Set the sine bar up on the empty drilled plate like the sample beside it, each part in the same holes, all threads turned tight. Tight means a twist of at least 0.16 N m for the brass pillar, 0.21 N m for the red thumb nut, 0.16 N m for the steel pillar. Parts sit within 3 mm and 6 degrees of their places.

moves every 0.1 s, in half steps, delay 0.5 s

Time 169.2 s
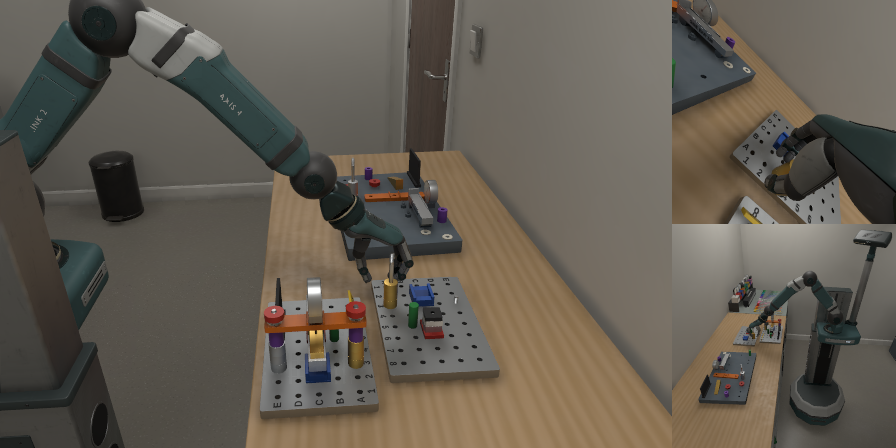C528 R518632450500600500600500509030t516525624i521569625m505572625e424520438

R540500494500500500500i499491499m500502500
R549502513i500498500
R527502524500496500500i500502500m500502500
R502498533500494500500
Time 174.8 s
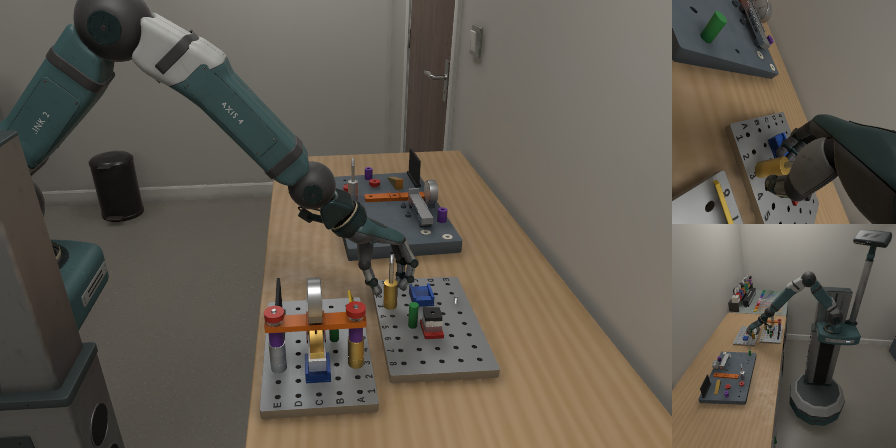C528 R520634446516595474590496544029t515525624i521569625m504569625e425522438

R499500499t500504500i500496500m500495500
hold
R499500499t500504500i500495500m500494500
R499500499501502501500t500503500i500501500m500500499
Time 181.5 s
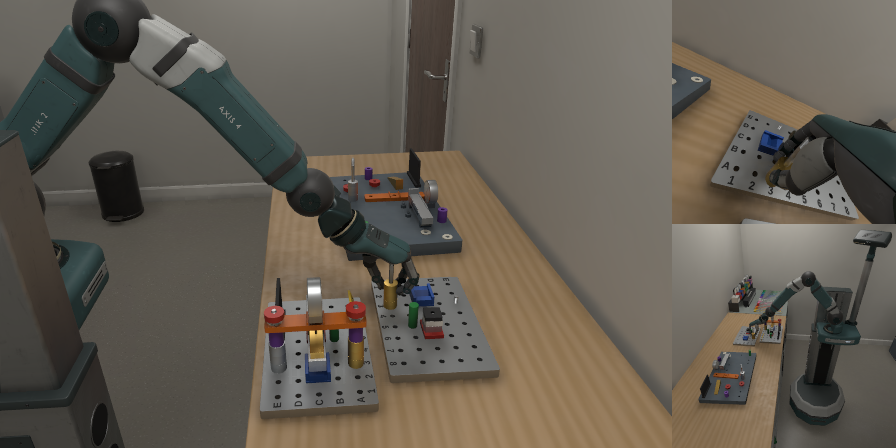C528 R521634447510597523596496473014t513534624i521559625m504566625e425522436

hold
R495498491499500501500t501514495i499491497m500489497
R495498491493492504500t500505498i499497499m500496499
R496498493484484506500t500499500i500501500m500501500
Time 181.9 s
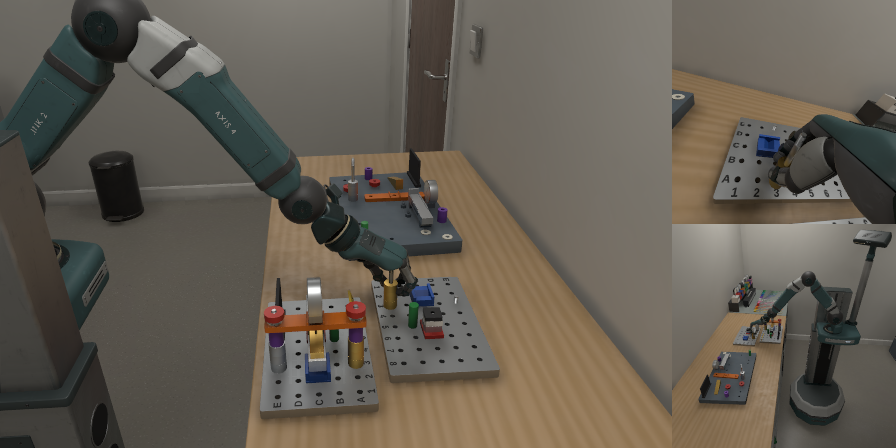C528 R521634447518593533592496461011t517536624i521558625m504567625e425522436

R496498493480478507500t499497500i500503500m500503500
R497498494478476509500t499495500i500505500m500505500
R499498499477472507500t497490500i499509499m500507499
R500498500477472504500t497489500i499508499m500503500
R500498503477470502500t498493500i499507499m500499500
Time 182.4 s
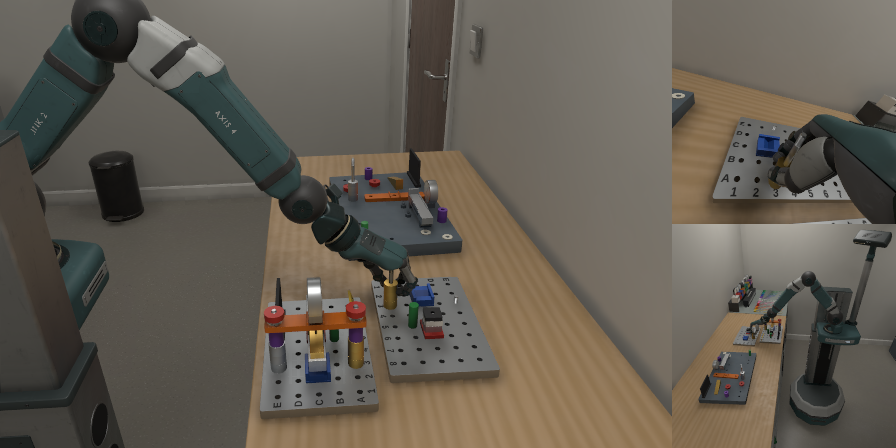C528 R521634447516594531593496463012t518535624i522558625m504567626e425522435

R500498506477470502500t499498500i500502500m500497500
R500500506477470502500i500499501
R500500506476470500500
R500500506477470499500
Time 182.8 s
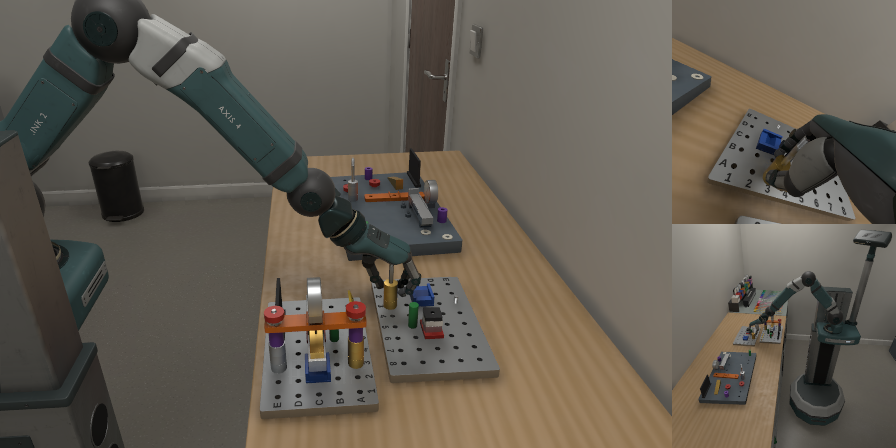C528 R521634445507598518598497480025t517529624i522566625m504572626e425522436

R498500504479472497500
R499500501487482498500
hold
hold
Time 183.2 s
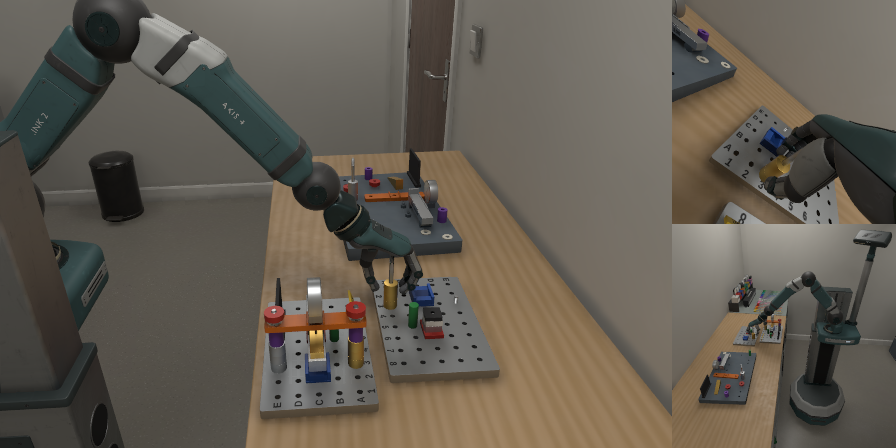C528 R521633445503600502600497502033t515523624i521572625m504571625e426522436

R500500500500500500500t500504500i500494500m500495500
hold
Rt500504500i500493500m500495500
R500500500503502500500t500503501i500493500m500499500
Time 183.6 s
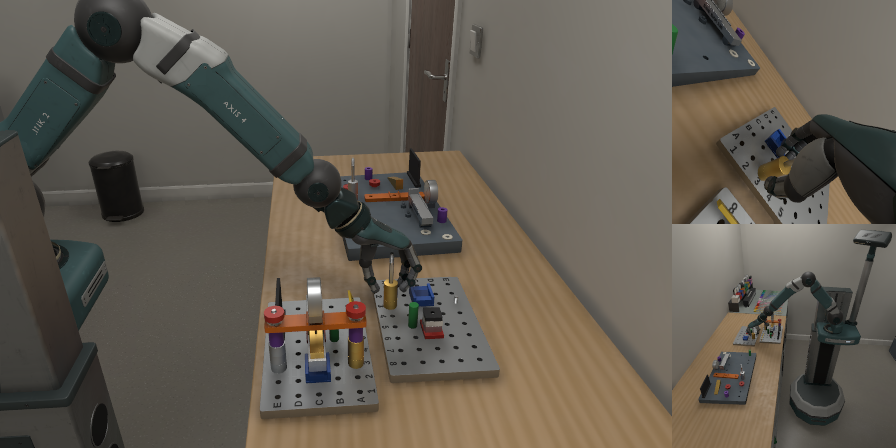C528 R521633446506599489598497521033t515523624i521570626m504571625e426522437

R499500499510512502500t500503500i500499499
R499500496518524502500t500504500i500500499
R499500496521530503500t500505500
R499500496523530501500
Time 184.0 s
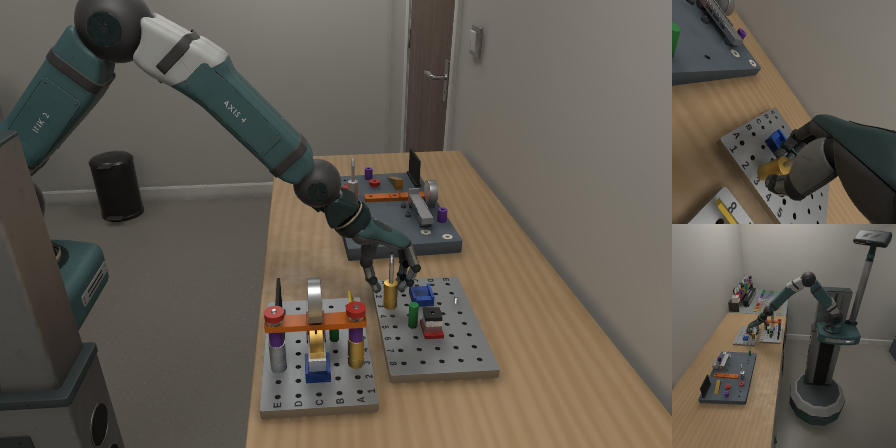C528 R521633446506599489598497522025t515526624i521566626m504567626e426522437

R499500496521530500500t500505500
R500500494523530498500t500504499i499496499m500497499
R500500494523530498500t501512496i499490497m500494498
R500500494523528496500t502520492i499484495m500491497
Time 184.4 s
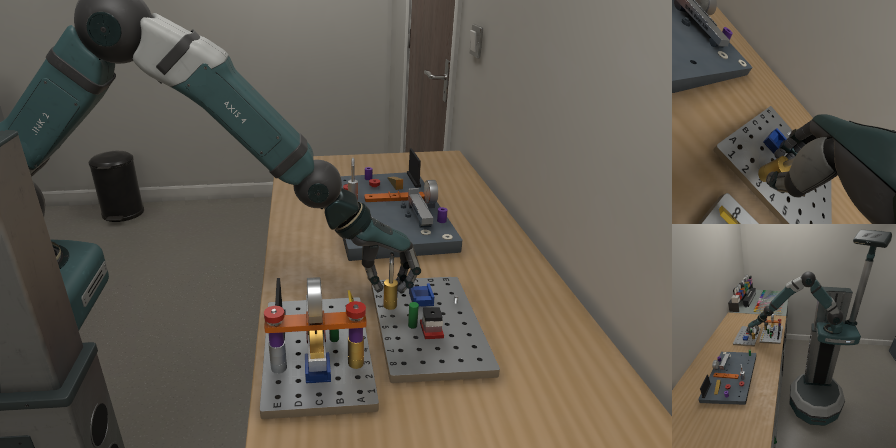C528 R521633446504600497599496510021t515530624i521565626m504567626e426522437

R497500494522528494500t503521492m500490497
R496498493522526494500t504521492
R496498493522526494500
R496500493520524493500m501490496
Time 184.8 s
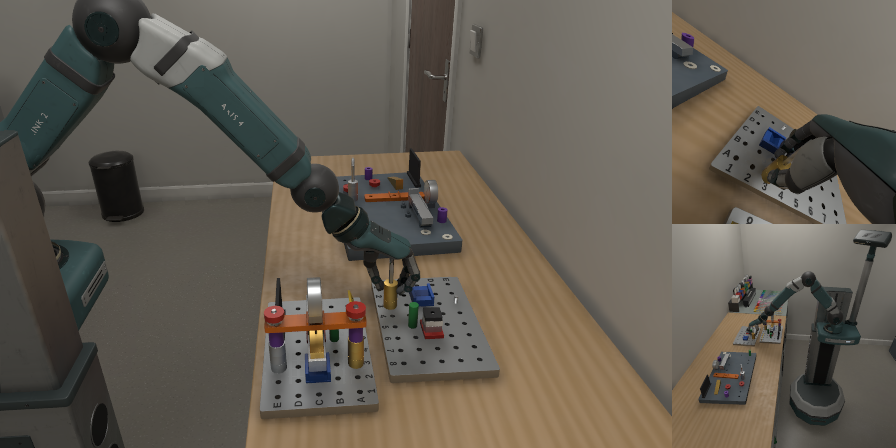C528 R521634446505599513599497488018t515533625i521565625m504567626e426522436

R496498493513516494500t507520492
hold
hold
hold
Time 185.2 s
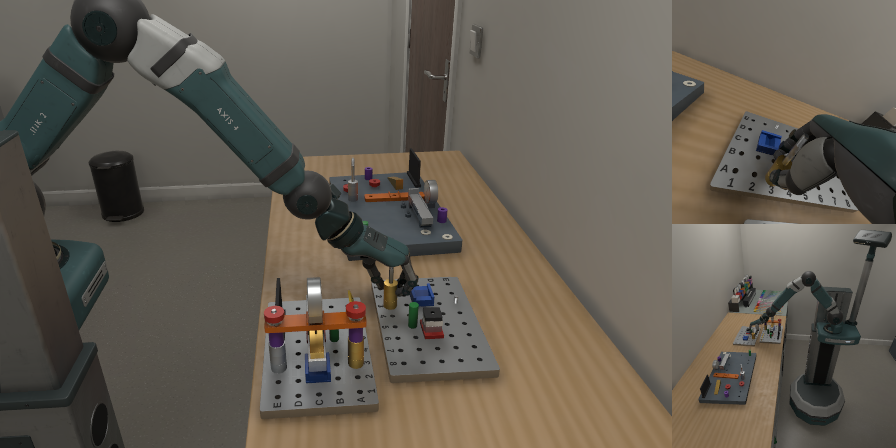C528 R521634446512596527595497468015t513534624i522563625m504567626e425522436

R500498497491492502500t504510497i499493497m500494498
R501496499483482508500t499500500i499500500m500499500
R501496499478476509500t500498500i500502500m500502500
R503496500477474507500t499496500i500504500m500504500
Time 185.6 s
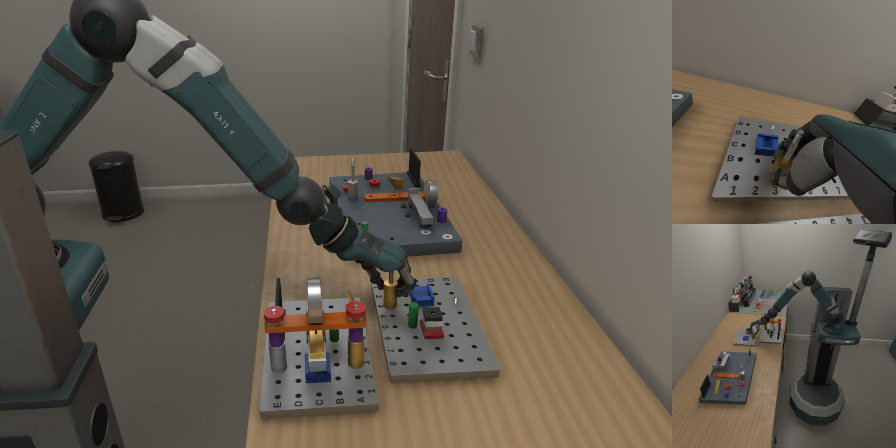C528 R521634446518593533592496460015t512535623i523563625m504568625e425521435

R501498501477472504500t500492500i500506500m500507500
R501498504477472504500t502491500i499506499m500503500
R500500506479470503500i499503500m500499500
R501500504477470502500t502498500m500497500
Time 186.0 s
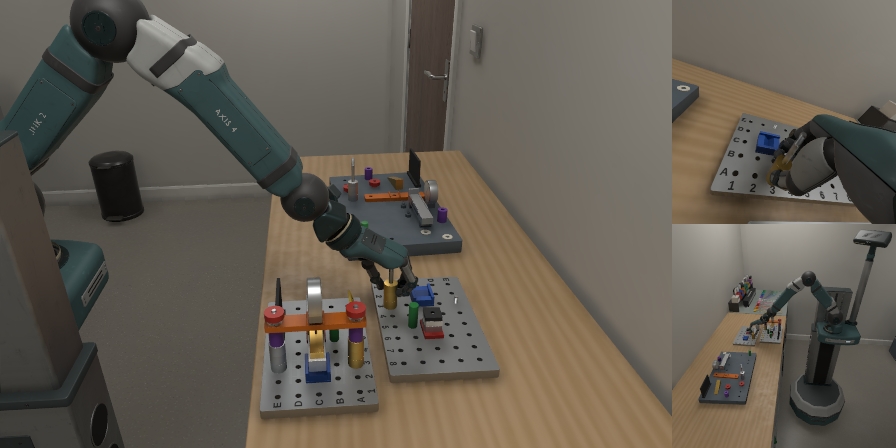C528 R521634446512596527595497468018t512533624i522564626m504568625e425521435

R500500503477470499500i499499500
R498500504477470499500
R497500505477470499500
R498500504479472497500
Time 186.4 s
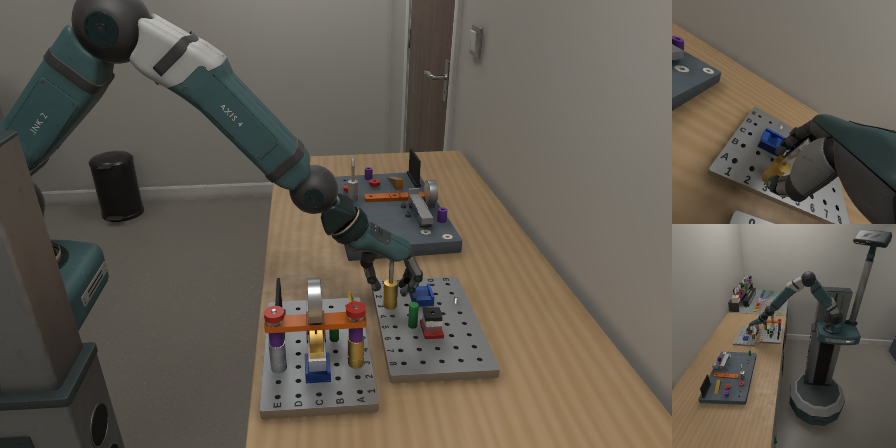C528 R521633446505599512599497488033t513524624i522571625m504573625e425522436

R500500503487482498500
hold
hold
R500500500500500500500t501503500i500496500m500495500
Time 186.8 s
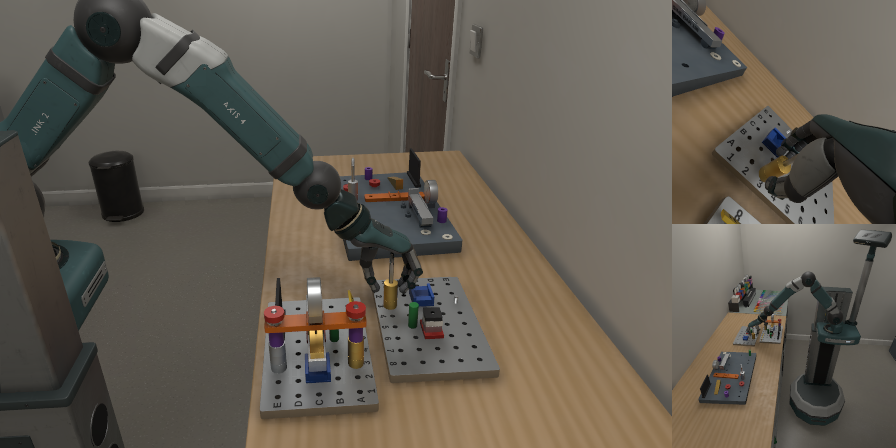C528 R521633446504600496599496511032t514524624i521570625m504571625e426522437

hold
Rt501503501i500496500m500495500
R500500500501502501500t500503501i500496500m500499500
R499500499510512502500t500503500i500496500
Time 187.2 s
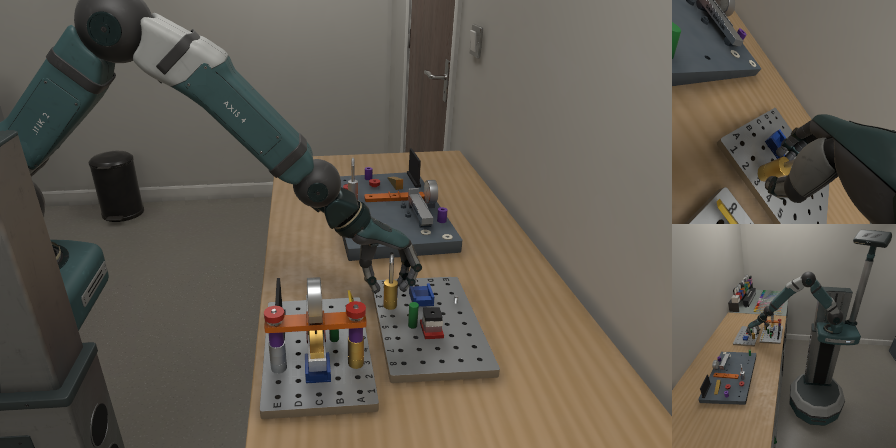C528 R521633446506599489598497522032t514524624i521570625m504571625e426522437

R500500497518524502500t500505500i500495500
R500500494521530503500t500505500i500501500
R500500494523530501500t500505500i500501500
R499500496523530498500t500501499i500497499m500498499
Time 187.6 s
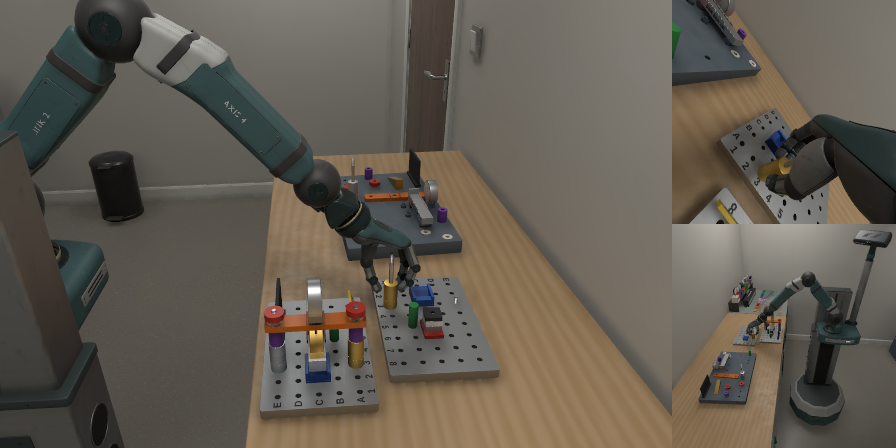C528 R521633446506599489598497522025t515527624i521566625m504567626e426522437

R499498496523530498500t501508497i500490497m500495498
R499500496523530498500t502517494i499485495m500493497
R499500496521528497500t502521492i499483494m501491497
R497498494522528494500m501491497
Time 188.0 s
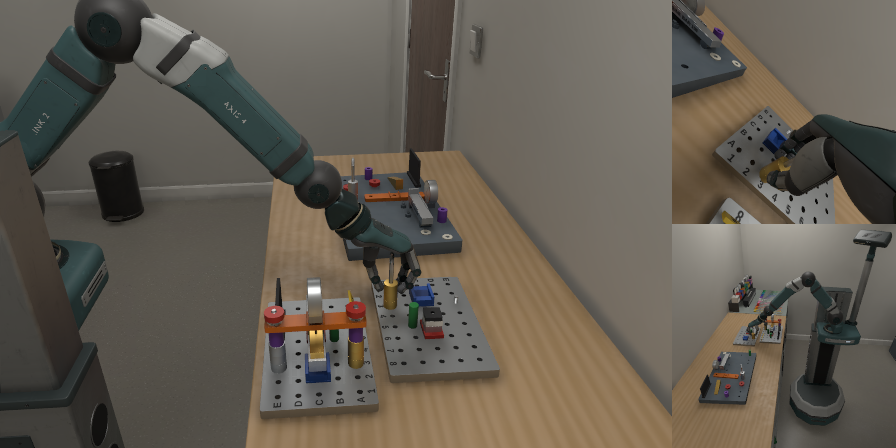C528 R521634446503600501600497505020t515531625i521565626m504567626e426522437

R496498493522526494500i499485495
R496498493522526494500t504520493
R496500493520524493500t505520493m500490497
R496498493513516494500t507520493
